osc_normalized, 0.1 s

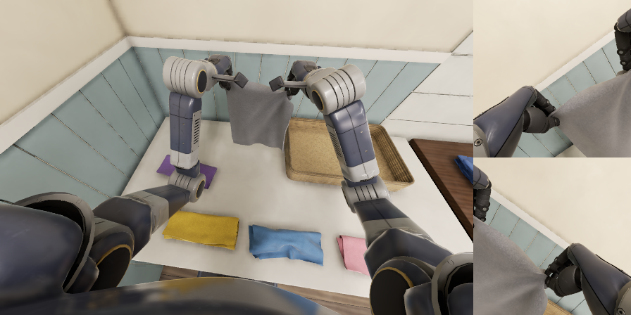R 595 -93 372, 49 10 -87, 87 6 50, 0, tips 14 36 124, 21 50 125, 4 45 124, -12 47 122, -28 49 109. L 598 105 372, 49 -11 -87, -87 7 -50, 0, tips 15 -39 126, 20 -53 126, 4 -52 127, -12 -47 122, -28 -49 110. Base. Head 8 55. Camera 106 10 662, 57 8 -82, 14 -99 0

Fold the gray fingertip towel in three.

[0.000, 0.000, 0.000, 0.000, 0.000, 0.000, 1.00, 0.000, 0.000, 0.000, 0.000, 0.000, 0.000, 0.000, 0.000, 0.000, 0.000, 0.000, 0.000, 0.000, 0.000, 0.000, 0.000, 0.000, 0.000, 0.000, 0.000, 0.000, 1.00, 0.000, 0.000, 0.000, 0.000, 0.000, 0.000, 0.000, 0.000, 0.000, 0.000, 0.000, 0.000, 0.000, 0.000, 0.000, 0.000, 0.000, 0.000, 0.000, 0.000]
